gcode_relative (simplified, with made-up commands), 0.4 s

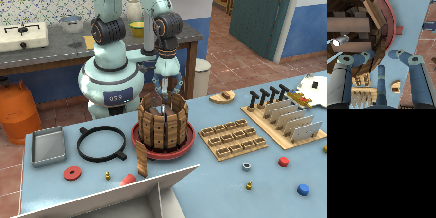R 375 124 161, 5 -2 -100, -86 50 -5, 34, tips 0 -25 147, 22 13 147, -21 12 146. Base. Camera 1129 -180 687, -75 29 -59, 36 93 1

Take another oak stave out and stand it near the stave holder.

G91 G1 X0.4 Y-0.1 Z-8.3 A0.0 B0.0 C0.0 S21.0
M100 (thumb) 0.0 7.6 -0.3
M100 (index) -6.3 -3.8 0.2
M100 (middle) 6.3 -3.2 0.1
